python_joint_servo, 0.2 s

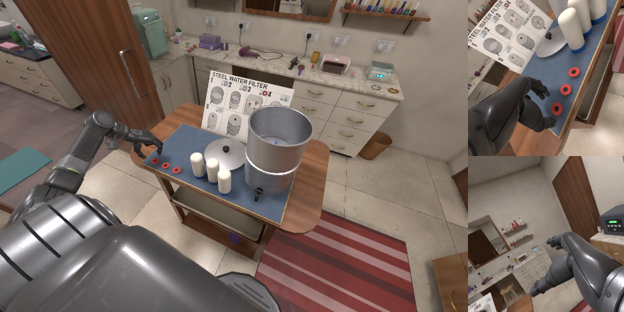R joints 12 50 71 139 -98 91 -105, 280 -369 1372, 75 60 -29, 67 -67 32, 96, tips 15 -12 123, 21 106 124, 4 106 125, -13 107 122, -28 104 102. L joints -9 56 29 71 84 -77 -65, 332 633 889, 0 0 -100, -86 50 0, 46, tips 15 -16 124, 23 -77 125, 6 -77 125, -10 -40 66, -22 -39 60. Torso joints 380. Base. Head 30 48. Camera 58 74 1472, 58 32 -75, 50 -87 2
right.servo_j([0.213, 0.864, 1.234, 2.420, -1.714, 1.589, -1.829])
right.gripper.move(0.096)
right.move_thumb(0.015, -0.012, 0.123)
right.move_index(0.021, 0.106, 0.124)
right.move_middle(0.004, 0.106, 0.125)
right.move_ring(-0.013, 0.107, 0.122)
right.move_little(-0.028, 0.104, 0.102)
left.servo_j([-0.151, 0.977, 0.514, 1.245, 1.471, -1.341, -1.134])
left.gripper.move(0.046)
left.move_thumb(0.015, -0.016, 0.124)
left.move_index(0.023, -0.077, 0.125)
left.move_middle(0.006, -0.077, 0.125)
left.move_ring(-0.010, -0.040, 0.066)
left.move_little(-0.022, -0.039, 0.060)
torso.move(0.380)
base.move(0.000, 0.000, 0.000)
head.move(0.522, 0.839)

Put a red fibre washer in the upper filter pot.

right.servo_j([0.214, 0.865, 1.233, 2.419, -1.714, 1.589, -1.829])
left.servo_j([-0.148, 0.972, 0.509, 1.236, 1.469, -1.335, -1.143])
left.move_middle(0.006, -0.076, 0.125)
left.move_little(-0.021, -0.039, 0.060)
